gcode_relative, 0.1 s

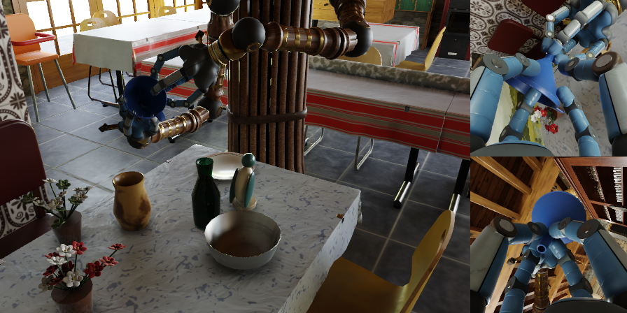R 521 -578 421, 74 6 67, 40 76 -51, 12, tips 0 -17 178, 15 -1 178, 0 14 177, -15 -1 179. L 566 -513 475, -35 -77 -54, -85 50 -16, 41, tips 0 31 178, 29 0 178, 0 -29 178, -30 0 178. Camera 1661 -555 816, -87 20 -45, 22 98 0

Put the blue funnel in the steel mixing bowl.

T1 G91 G1 X0.0 Y0.0 Z0.0 A0.0 B0.0 C0.0 S0.1
T2 G91 G1 X0.0 Y0.0 Z0.0 A0.0 B0.0 C0.0 S46.1
T2 M100 (ring) 3.0 -0.5 -1.3
